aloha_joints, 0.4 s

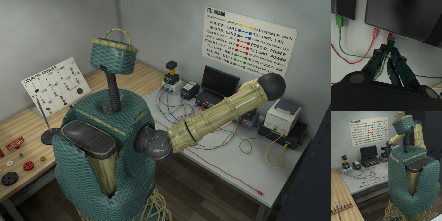R joints 128 39 24 103 -66 -47 44, 750 -341 103, 5 -1 -100, -10 -100 0, 15. Torso joints 679. Base. Camera -584 -715 1314, 62 44 -65, 56 -83 -3
[2.233, 0.677, 0.423, 1.793, -1.147, -0.825, 0.768, 0.13, 0.679, 0.000, 0.000, 0.000]

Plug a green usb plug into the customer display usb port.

[2.203, 0.658, 0.443, 1.735, -1.117, -0.836, 0.734, 0.07, 0.679, 0.000, 0.000, -0.001]
